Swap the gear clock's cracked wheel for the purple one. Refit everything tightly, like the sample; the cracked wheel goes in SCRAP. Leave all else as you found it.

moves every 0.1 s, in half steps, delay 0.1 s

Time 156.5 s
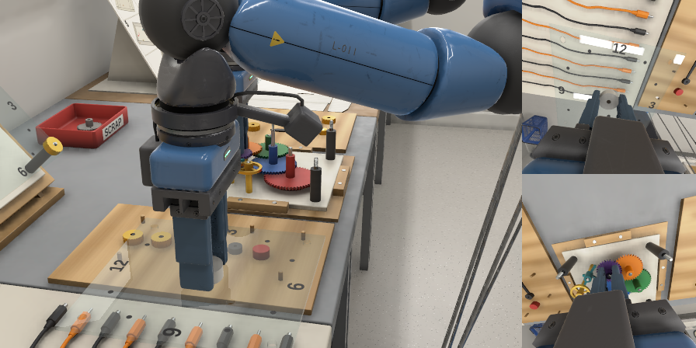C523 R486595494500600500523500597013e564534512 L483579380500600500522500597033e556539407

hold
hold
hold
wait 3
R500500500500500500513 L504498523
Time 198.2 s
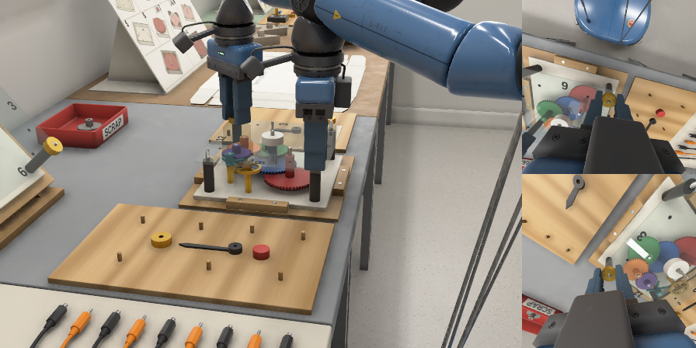C523 R485590517500600500551500414025e565535518 L515590469500600500475500403025e573540414

hold
R502498499500504500500
L500498500500500500500
R500500500
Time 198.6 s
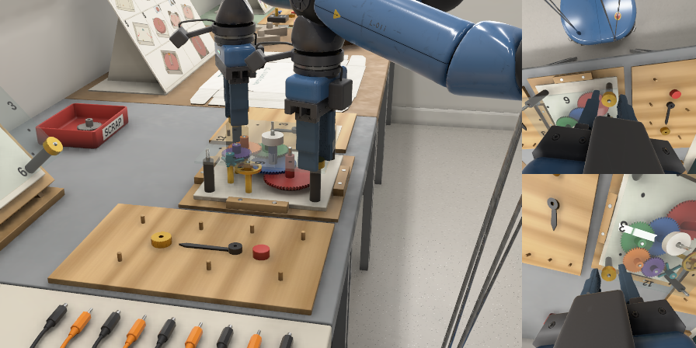C523 R485590517500600500524500403035e565535518 L515590469500600500449500414035e572540414

R500500500500492500500 L502500499500492500500
R500500500500452500500 L502500499500454500500
R500500500500412500500 L500500500500412500500
R500500500500394500500 L500498500500394500500
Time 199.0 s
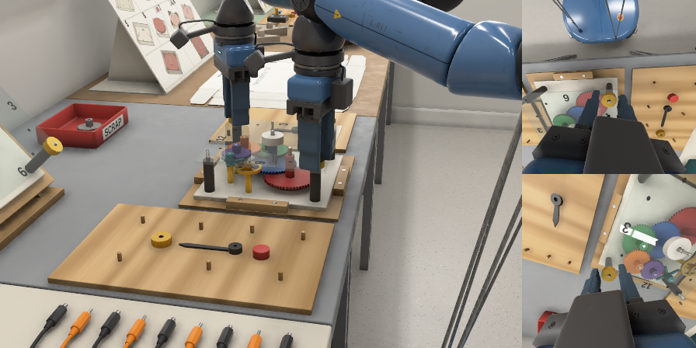C523 R485590517500600500547500412035e565535518 L515590469500600500470500404035e572540414

R500498500500390500500 L500498500500390500500
R500498500500390500500 L502500499500390500500
R500500500500390500500 L502500499500390500500
R500500500499390498500 L500500500500390500500
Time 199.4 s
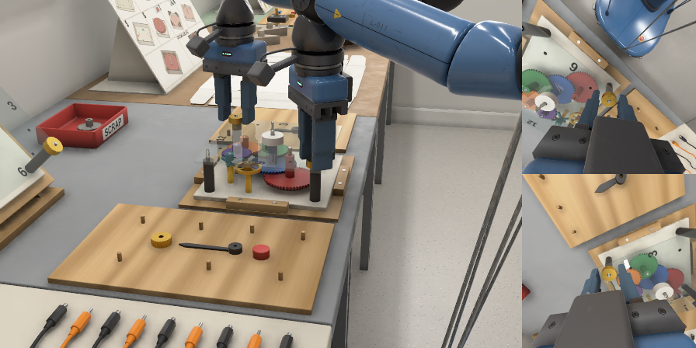C523 R485590517500600500597500475035e565535518 L515590469500600500551500414035e573540414

R500500500499390498500 L500500500500390500500
R500500500500390500500 L500500500500390500500
R500500500500392500500 L500498500500390500500
R502498499500392500500 L500498500500392500500
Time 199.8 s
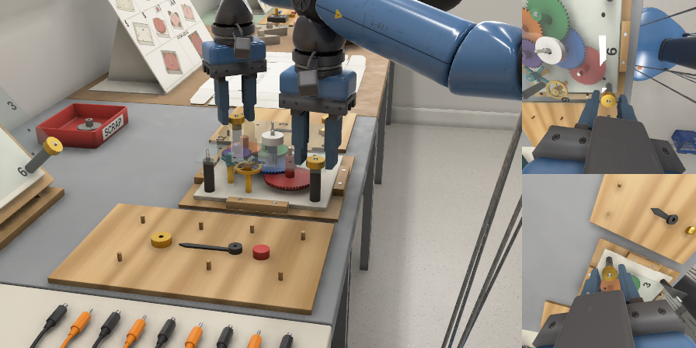C523 R485591517500600500584500555035e565535518 L515590469500600500598500480035e573540414

R502498499500390500500 L500500500500390500500
R500500500500390500500 L500500500500390500500
R500500500500390500500 L500500500502390499500
R500500500500390500500 L500500500502390499500
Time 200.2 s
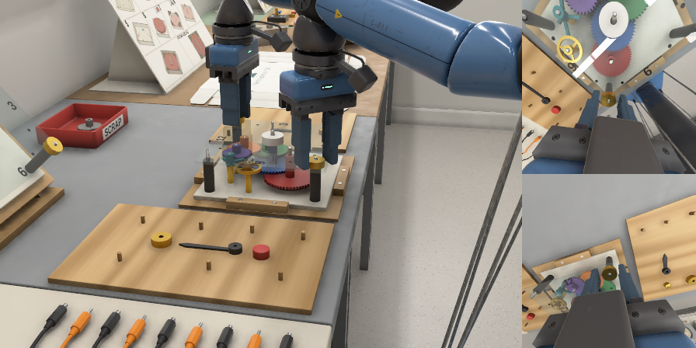C523 R485590517500600500516500599035e565535518 L515590469500600500581500559035e573540414

R500500500500398500500 L500500500500398500500
R500498500500436500500 L500498500500436500500
R500498500500478500500
hold
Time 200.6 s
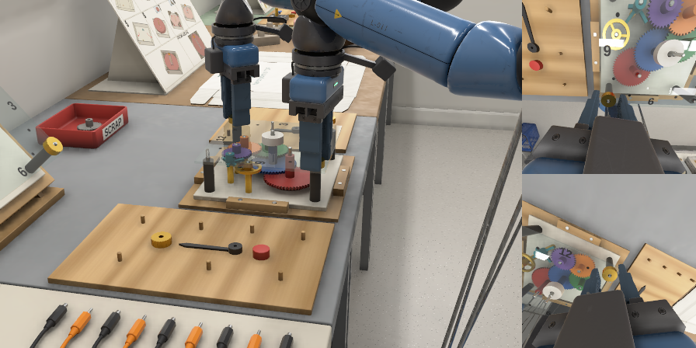C523 R485590517500600500457500590035e565535518 L515590469500600500533500594035e573540414

R500500500500500500465 L502500499500500500465
hold
hold
hold
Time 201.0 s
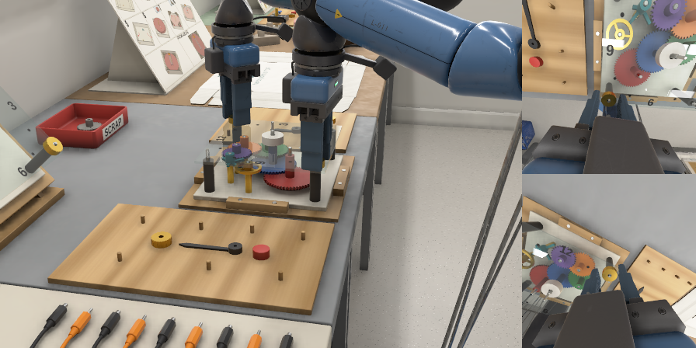C523 R485590517500600500457500590029e565535518 L515590469500600500533500594027e573540414

hold
hold
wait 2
R502500499500546500500 L499500503500548500500
R502500499500594500500 L499500503500594500500
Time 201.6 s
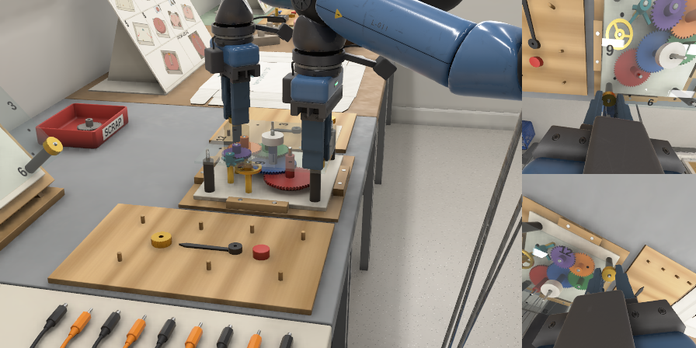C523 R485590517500600500470500595024e565535518 L515590469500600500546500589024e573540414

R502500499500610500500 L499500503500608500500
R502500499500610500500 L499500503500610500500
R502500499500610500500 L499500503500612500500
R502500499500610500500 L501500502500612500500
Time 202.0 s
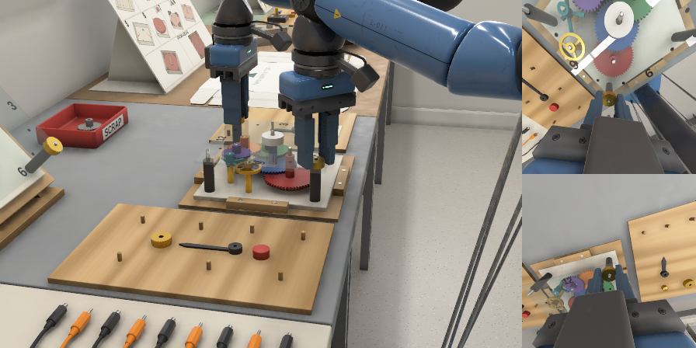C523 R485590517500600500550500587024e565535518 L515590468500600500597500526024e572540414

R502500499500610500500 L501500502500610500500
R502500499500604500500 L501500502500604500500
R502500499500566500500 L501500502502566499500
hold
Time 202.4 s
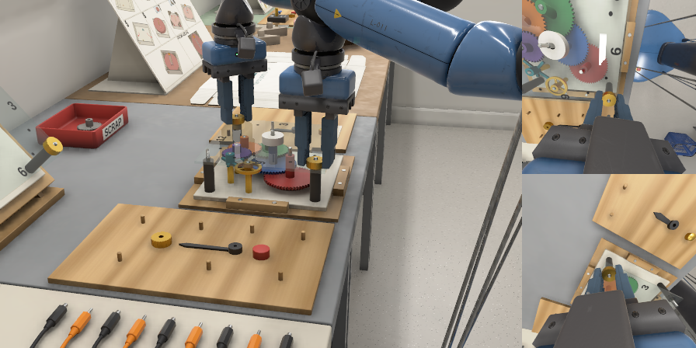C523 R485590517500600500594500535024e565535518 L515590468500600500591500459024e573540414

R501500497500504500500 L501500502500504500500
L501500502500502500500
hold
L501500502500504500500
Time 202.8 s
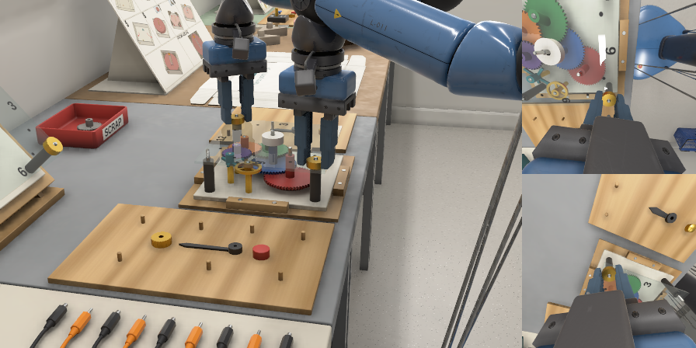C523 R485590517500600500594500534024e565535518 L515590468500600500591500458024e573540414

L501500502500516500500
L501500502502528499500
L501500502502534499500
L501500502500536500500
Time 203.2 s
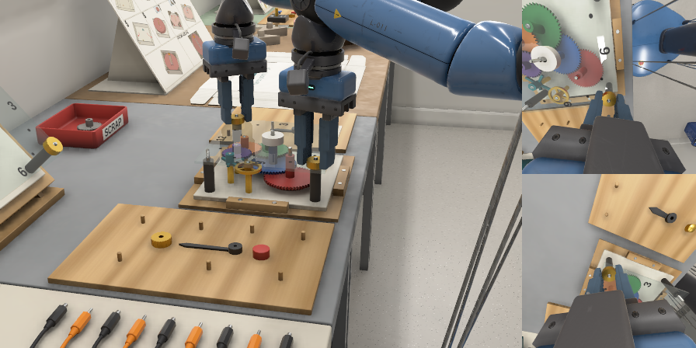C523 R485590517500600500594500534024e565535518 L515590468500600500582500443024e573540414

L501500502500538500500
L501500502500538500500
L501500502500538500500
L501500502502536499500
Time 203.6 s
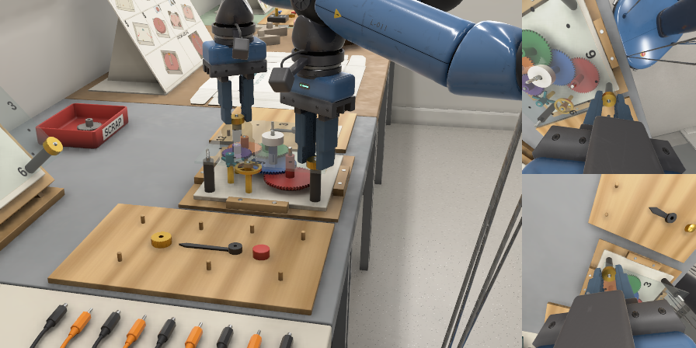C523 R485590517500600500594500534024e565535518 L515590469500600500564500423025e572540414

L500500500502528499500
L500500500500518500500
L498500501501514502500
L498500501501512502500
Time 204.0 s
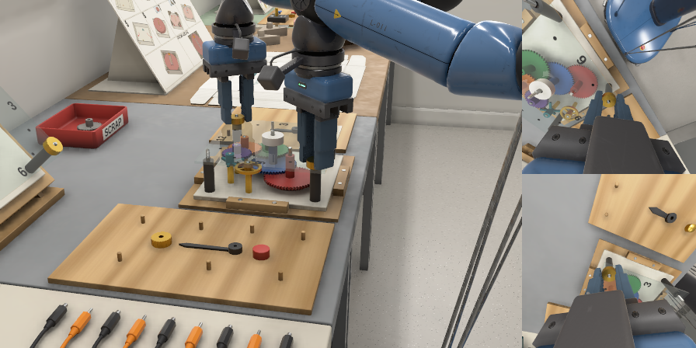C523 R485590517500600500594500534024e565535518 L515590469500600500552500415025e572540414

L498500501500512500500
L498500501500514500500
L498500501500522500500
L498500501501530502500
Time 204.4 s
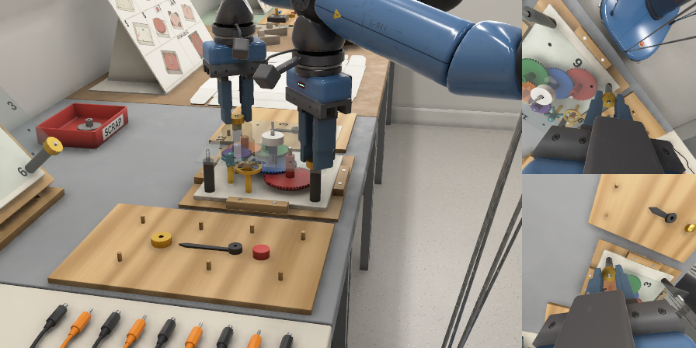C523 R485590517500600500594500534024e565535518 L515590469500600500540499409024e572540414

L498500501501534502500
L498500501500536500500
L498500501500536500500
R500500500 L500500500500496500500
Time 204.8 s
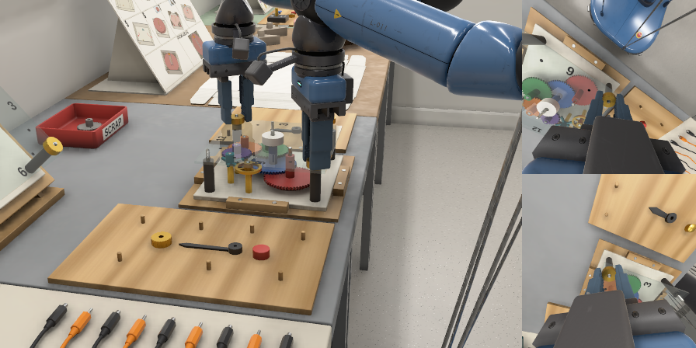C523 R485590517500600500594500534024e565535518 L515590469500600499516499401023e572540414

hold
hold
hold
hold
R500500500500516500500
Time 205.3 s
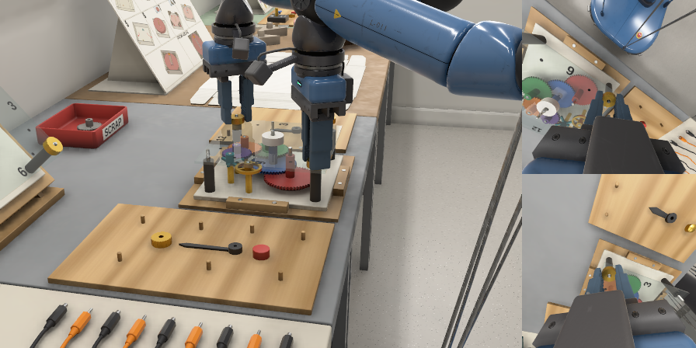C523 R485590517500600500594500534024e565535518 L515590469500600499523499403023e572540414

R500500500500530500500
R500500500500534500500
R500500500500536500500
R500500500500536500500
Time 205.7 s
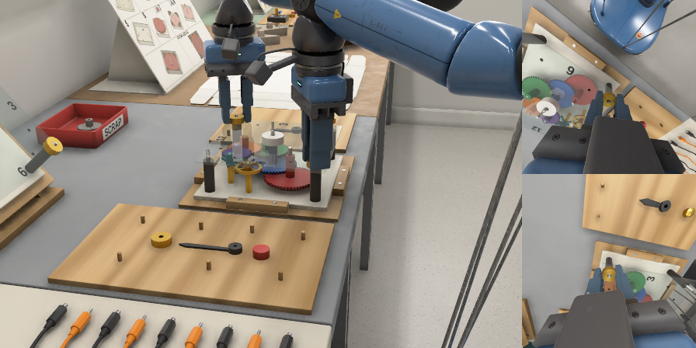C523 R485590517500600500599500510024e565535518 L515590469500600499523499403023e572540414

R500500500500534500500
R500500500500526500500
R500500500500518500500
R500500500500514500500
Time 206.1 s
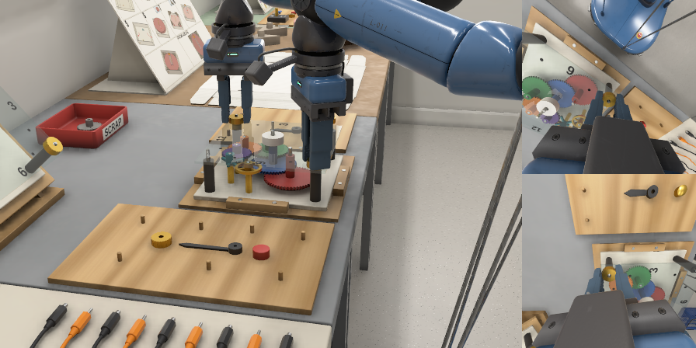C523 R485590517500600500600500492024e565535518 L515590469500600500524499403023e572540414

R500500500500512500500
R500500500500512500500
R500500500500514500500
R500500500500496500500 L500500500500500500500
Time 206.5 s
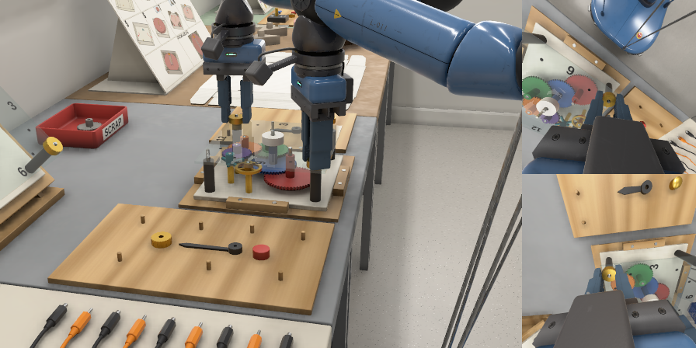C523 R485590517500600500599500484024e565535518 L515590469500600500524499403023e572540414

hold
hold
hold
hold
R500500500500520500500 L500500500500522500500
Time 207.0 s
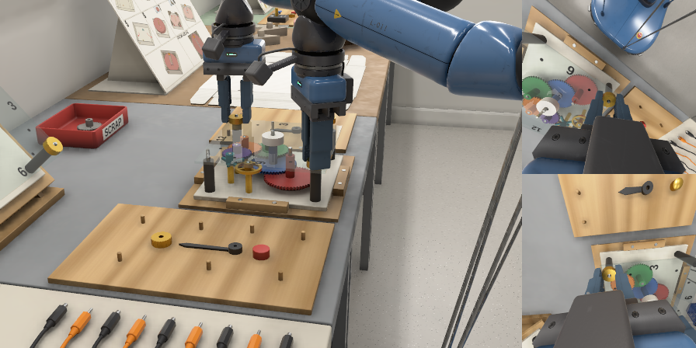C523 R485590517500600500599500486024e565535518 L515590469500600500524500403023e572540414

R500500500500540500518 L500500500500540500519
R500500500500532500500 L500500500500532500500
hold
hold
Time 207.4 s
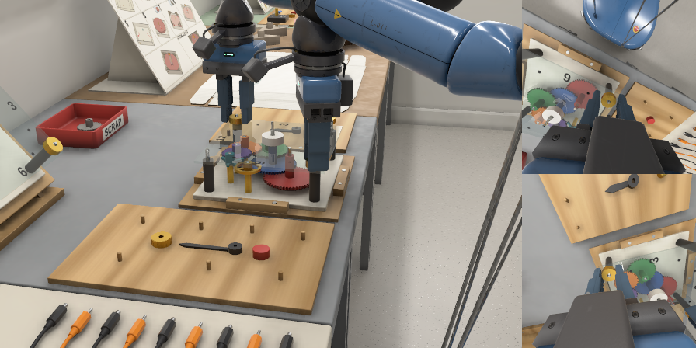C523 R485590517500600500595500468029e565535518 L515590469500600499505499400042e572540414

L500500500500502500500
hold
R500496500 L500494500
R502478499 L500476500500498500500
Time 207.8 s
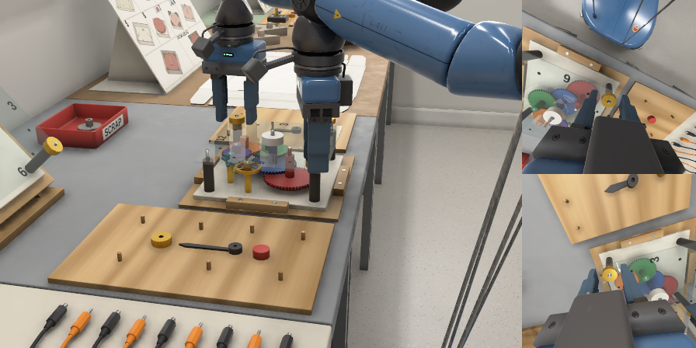C523 R485590517500600500595500467042e565535518 L515590469500600499504499400042e572540414

R505462504500494500500 L493460497500488500500
R531464528500466500500 L472466484502454499500
R558476554500436500500 L449480473502420499500
R572490566500422500500 L439490469500404500500
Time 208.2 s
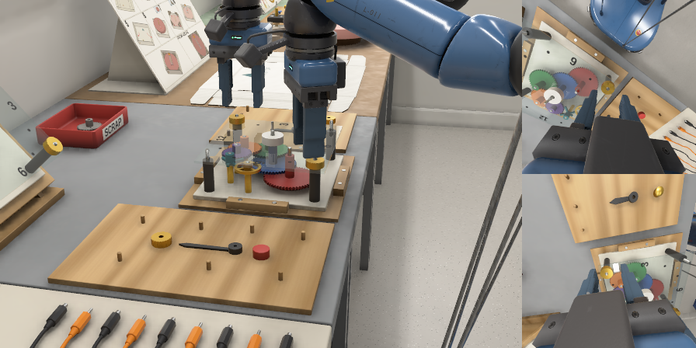C523 R492583523500600500600500492042e571537520 L509583465500600501537500407042e570540416

R576498571500416500500 L438496467498400501500
R577500573499414498500 L437500465498400501500
R576500571501414497500 L437500465498402501500
R577502570502414499500 L435500466500400500500
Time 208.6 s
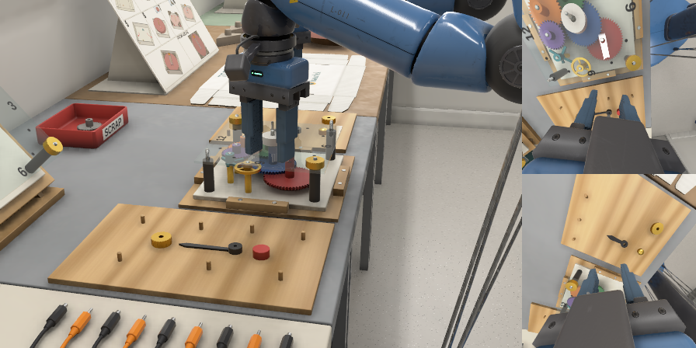C523 R508583538500600500585500553042e585540522 L495583458500600500591500458042e563540419

R577502570500414500500 L437500465500400500500
R575508570502416499500 L438498467498400501500
R570520565502420499500 L438498467498400501500
R552546548502442499500 L438500467500400500500
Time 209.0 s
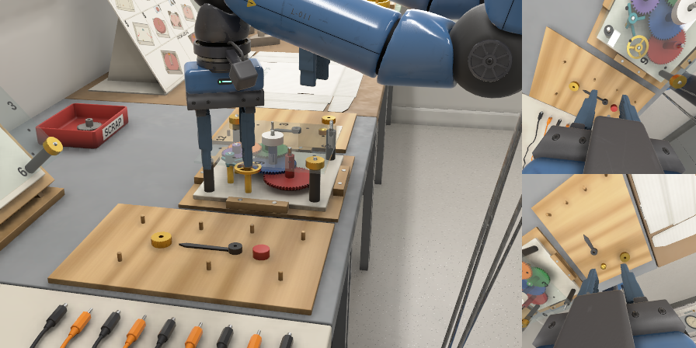C523 R524585553500600499537501593042e595540520 L481583451500600500595500532042e554538421

R529564529502466499500 L437500465500400500500
R513560513502484499500 L437504465498400501500
R502540503 L438516467498404501500
R502520499 L451542473500422500500
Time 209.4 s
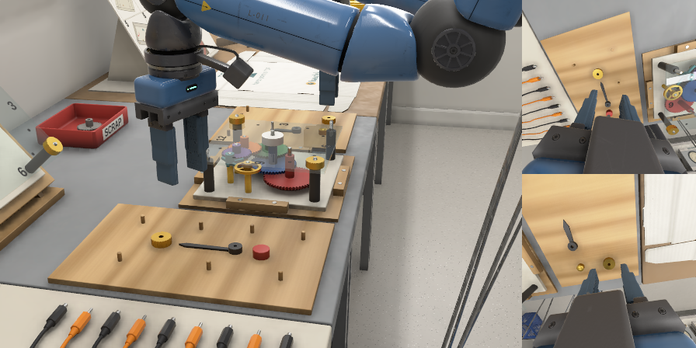C523 R528597557500600500522500598042e598540518 L467585443500600500547500588042e544535422

R502506499 L465562481501444502500
L484558489499470503500
L496542498
L501522502500500500500
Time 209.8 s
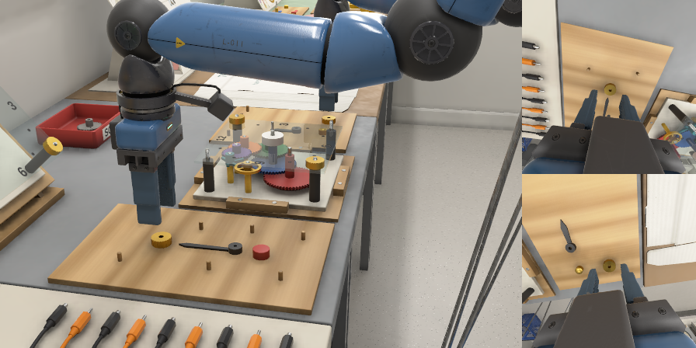C523 R528598557500600500522500597042e598540518 L462597440500600500522500598042e540534422

hold
hold
hold
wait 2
R500516500 L503516501
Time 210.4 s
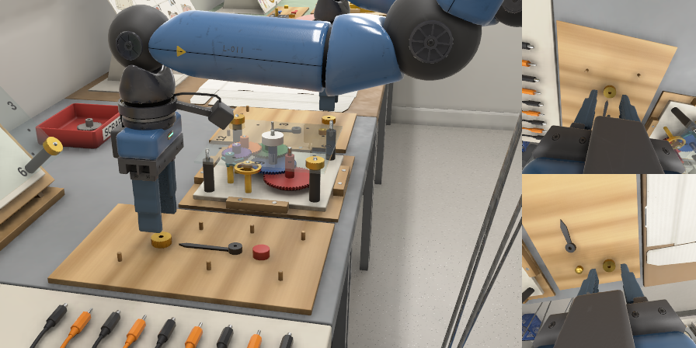C523 R528598557500600500522500597042e598540518 L463597441500600500522500598042e540534422

R500532500 L503532501
R500536500 L503536501
R501532502 L501530502
R501518502 L501518502
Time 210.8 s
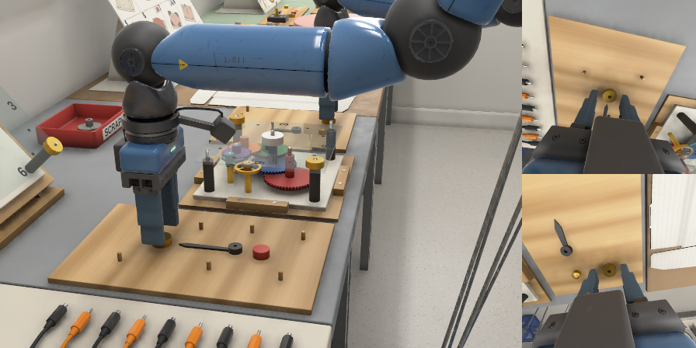C523 R528604557500600500522500597042e598540518 L463604441500600500522500598042e540534422

hold
hold
R502500499500500500460 L502500499501500502460
R502500499500500500460 L500500500500500500460
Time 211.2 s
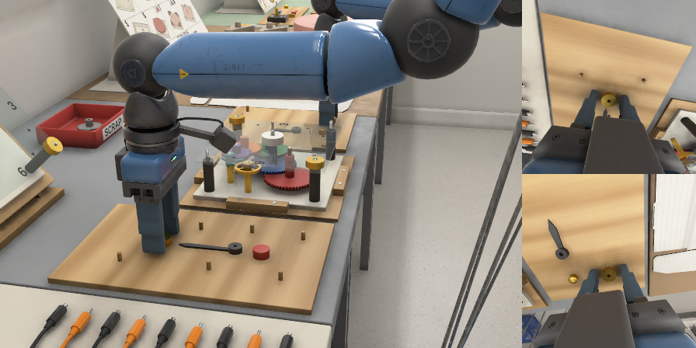C523 R528605557500600500522500597042e598540518 L463605441500600500522500598042e540534422

R500500500500500500460 L500500500500500500460
L500500500500500500460
R500500500500500500470 L502500499
hold
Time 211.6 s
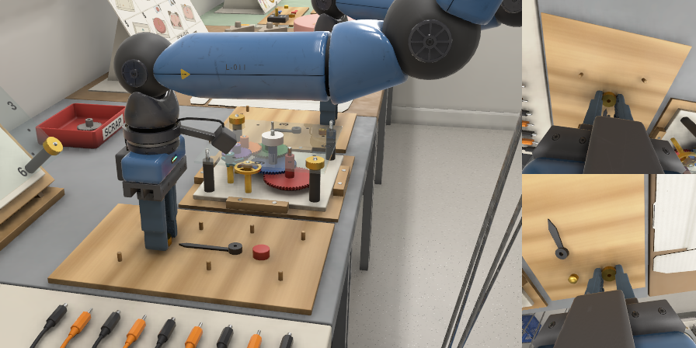C523 R528606557500600500522500597024e598540518 L463605441500600500522500598025e540534422

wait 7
L500502500
hold
hold
R499478498 L502482499
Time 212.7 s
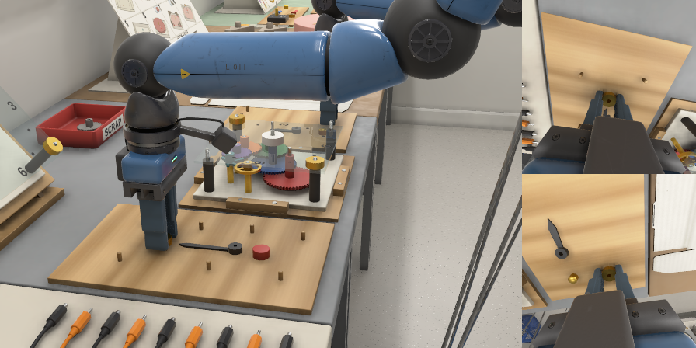C523 R528606557500600500522500597024e598540518 L463605441500600500522500598024e540534422

R499452498500498500500 L502456499
R500426496500492500500 L499428503500494500500
R501414490500482500500 L503412510500482500500
R499424475500452500500 L510420524500452500500
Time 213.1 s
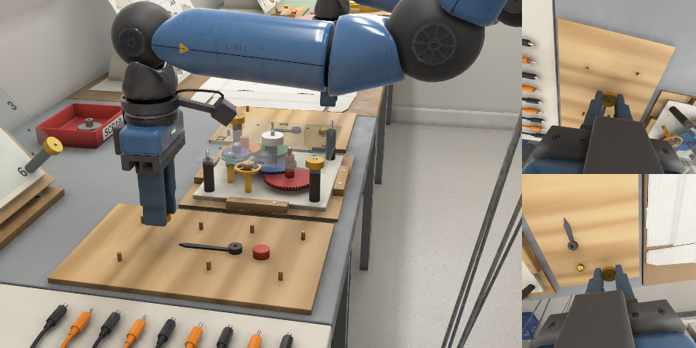C523 R528591556500600500516500599024e598540518 L463591442500600500516500599024e541534422

R498444462499422498500 L514442538500424500500
R497468453499410498500 L515468545500410500500
R496488451500406500500 L514486547502408499500
R494498452500406500500 L516496546502406499500
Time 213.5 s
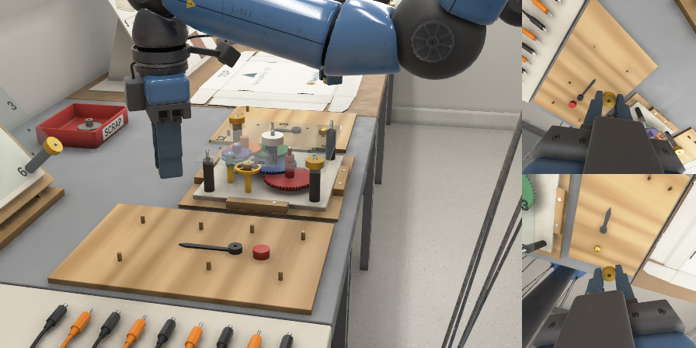C523 R527583546500600501453500588024e600540517 L467583451500600500454500589024e542534425

R494498452500406500500 L516498546500406500500
R496498451498406501500 L516500546500406500500
R498500450497406499500 L516500546500406500500
R497500453500406500500 L517498548502406499500
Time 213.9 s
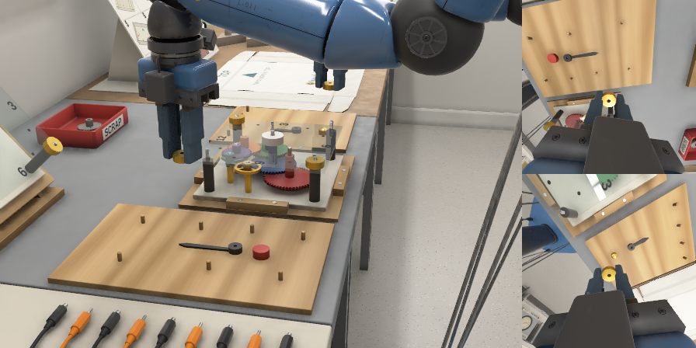C523 R526583535500600500407500536024e602540517 L470583461500600499407500537024e542534428

R497500453500406500500 L516498546503406501500
R496500451498406501500 L518500545500406500500
R496498451498406501500 L518502545500408500500
R496498451500406500500 L516500542500414500500
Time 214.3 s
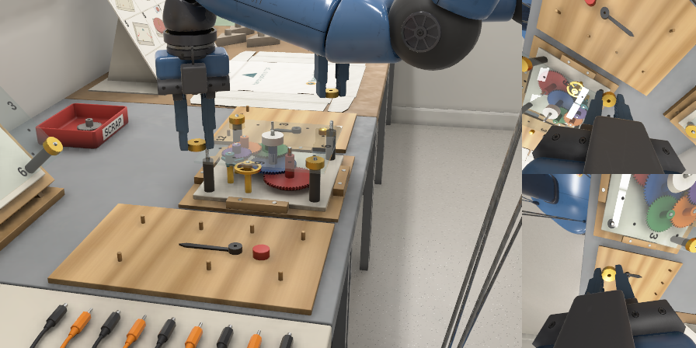C523 R526583526500600500404500474024e604540518 L474583470500600500403500476024e543534430

R496500451500406500500 L513502537500424500500
R495500454499408498500 L508508525500446500500
R495500454499408498500 L505512516501470502500
R495500454498414501500 L501508506503486501500
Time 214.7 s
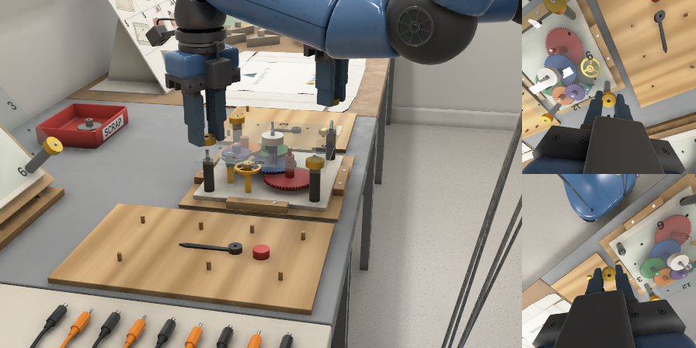C523 R524583514500600501452501412024e602540519 L476585477500600500427500432024e543533434

R497502460498424501500
R500508472500446500500
R500512484500470500500
R501510495498488501500
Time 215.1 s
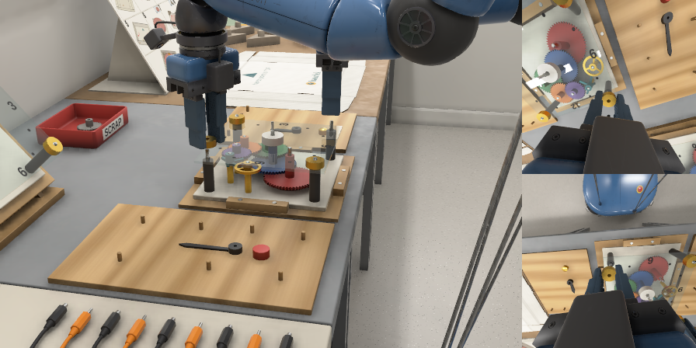C523 R524584508500600501490501400024e602540520 L476585477500600501428500431024e543533433

hold
R500500500500500500500
hold
hold
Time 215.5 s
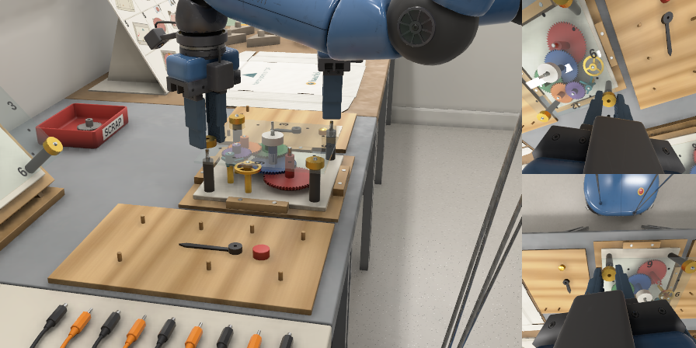C523 R524585508500600500494500400024e602540520 L476585477500600501428500431024e543533433

hold
hold
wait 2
R502502499 L501502502498500501500
R502504499 L499506503
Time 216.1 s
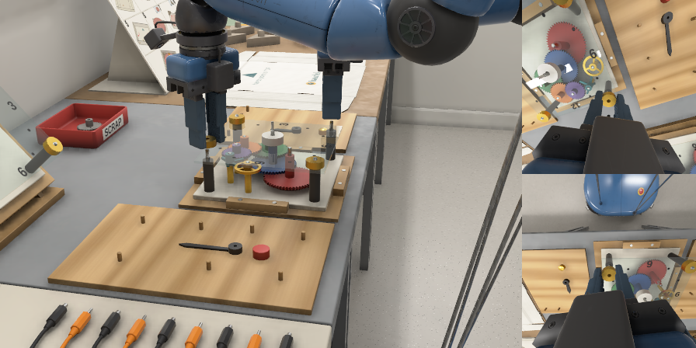C523 R524585508500600500494500400024e602540520 L476585477500600500428500431024e543533434

R502506499 L499508503
R500508500 L498508501
R500510500 L500508500
R500510500 L502508499
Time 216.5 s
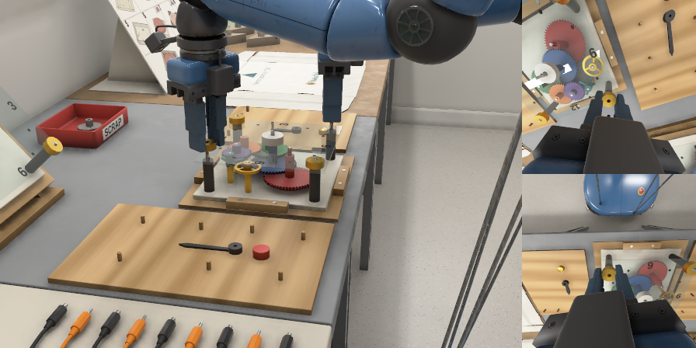C523 R524587507500600500494500400024e602540520 L476587478500600500428500431024e543533434

hold
hold
hold
R502502499 L500502500
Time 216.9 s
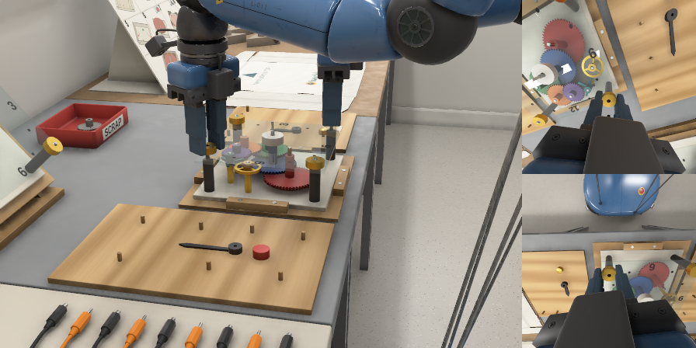C523 R524588507500600500494500400024e602540520 L476588478499600500428500431024e543533434

R502506499 L500506500
R500508500 L500508500
R500506500500508500500 L502506499500508500500
R500502500500546500500 L502504499500546500500
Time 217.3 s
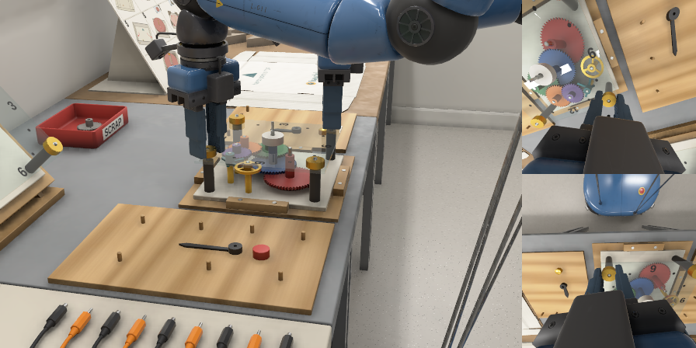C523 R524590507500600500491500400024e603540520 L476589478499600500426500432024e543533434

R500502500500586500500 L502504499499588498500
R500502500500606500500 L500504500499606498500
R500502500500610500500 L500504500500610500500
R500502500500610500500 L500504500500612500500
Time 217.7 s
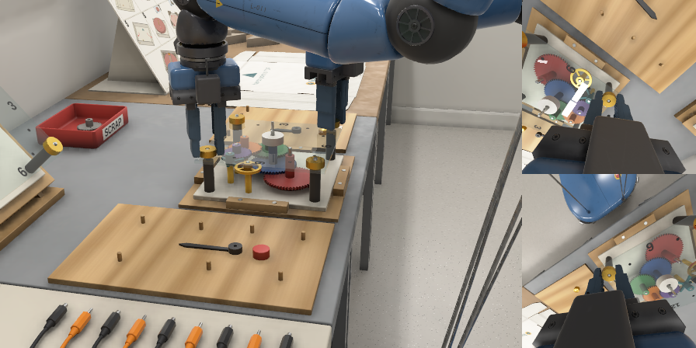C523 R524590507500600500427500432024e603540520 L476589478500600500400500499024e543533434

R500502500500610500500 L500504500499612498500
R500502500500610500500 L500504500500610500500
R500502500500610500500 L500504500500610500500
R500502500500610500500 L500504500500612500500
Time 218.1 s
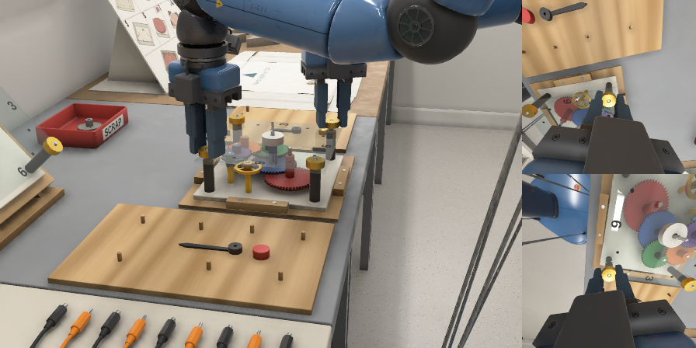C523 R524590507500600500400500498024e602540520 L476589478500600500424500566024e543533434

R500502500498610501500 L500504500500612500500
R500502500498610501500 L500504500500610500500
R500502500500610500500 L500504500500610500500
R500502500500610500500 L500504500500612500500
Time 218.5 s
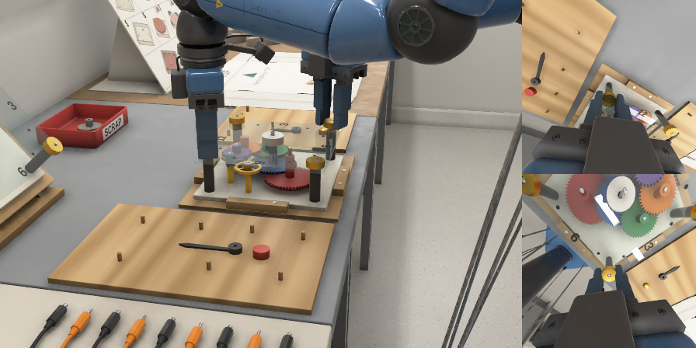C523 R524590507500600500431500573024e603540520 L476589478500600500498500600024e543533434

R500502500500610500500 L500504500498612501500
R500502500500610500500 L500504500498610501500
R500502500499610498500 L500504500499610498500
R500502500499610498500 L500504500499612498500
